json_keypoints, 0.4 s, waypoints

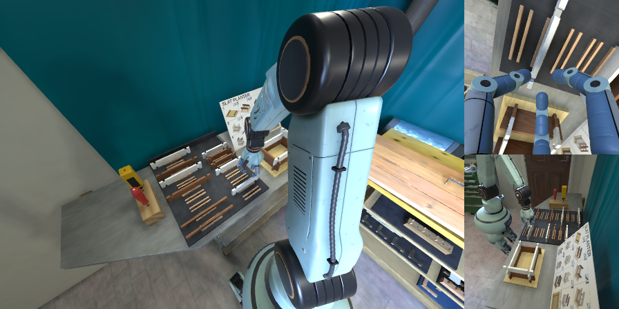R 336 -159 116, 0 0 -100, 99 -15 0, 32, tips 0 -24 147, 21 12 146, -20 12 146. Base. Head -36 47. Camera 36 163 691, 55 -40 -73, -59 -81 0
{"arm": {"points": [335.7, -158.7, 235.5, 310.6, -154.9, 115.4, 361.7, -162.6, 115.6], "thumb": [0.0, -24.1, 146.6], "index": [20.5, 11.9, 146.2], "middle": [-20.1, 12.3, 146.0]}, "base": [0.0, 0.0, 0.000], "head": [-0.629, 0.821]}

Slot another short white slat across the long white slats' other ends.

{"arm": {"points": [332.6, -132.8, 201.7, 307.5, -132.7, 81.5, 359.2, -132.4, 81.9], "thumb": [0.0, -24.2, 146.6], "index": [20.5, 11.9, 146.1], "middle": [-20.0, 12.2, 145.9]}, "base": [-0.2, 0.1, 0.000]}
